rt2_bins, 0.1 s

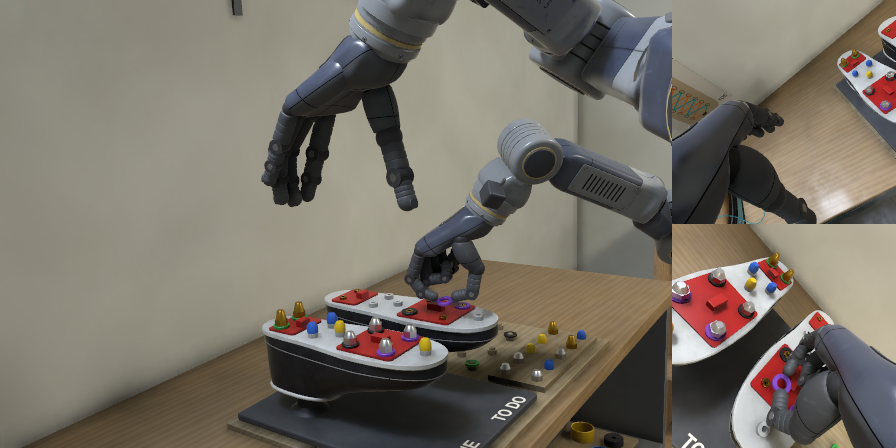R 499 -53 167, 0 -1 -100, 96 28 0, 9, tips 18 30 107, 18 62 109, 7 44 67, -10 41 59, -21 40 54. L 393 267 380, 0 0 -100, -100 0 0, 96, tips 15 12 123, 21 -106 124, 4 -106 125, -13 -107 122, -28 -104 102. Base. Camera 2 747 482, 64 -74 -20, -77 -64 -6

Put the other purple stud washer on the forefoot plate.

0 127 130 127 128 128 129 255 128 128 128 128 128 128 128 128 128 128 128 128 128 128 128 128 128 128 128 128 128 0 128 128 128 128 128 128 128 128 128 128 128 128 128 128 128 128 128 128
